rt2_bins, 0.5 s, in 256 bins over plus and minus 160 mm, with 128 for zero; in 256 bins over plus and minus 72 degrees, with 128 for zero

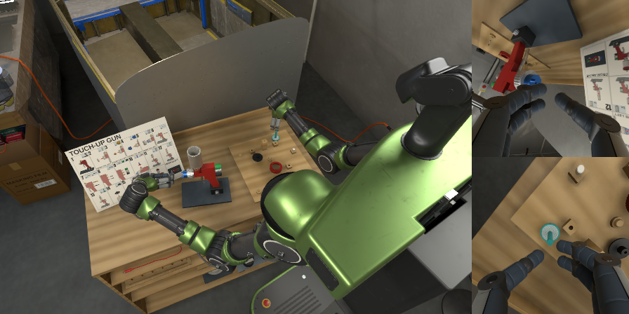R 693 -248 987, 0 0 -100, -63 77 0, 16, tips 0 -17 146, 12 16 147, -12 16 147. L 633 344 1075, 27 -80 -54, 86 45 -25, 11, tips 0 15 146, 12 -13 146, -12 -13 147. Base. Camera -84 457 2066, 52 -32 -79, -53 -85 -1

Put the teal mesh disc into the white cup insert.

0 128 129 128 128 128 128 222 128 128 128 128 128 128 128 128 128 128 128 128 128 128 128 232 128 128 128 128 128 128 128 128 128 128 128 128
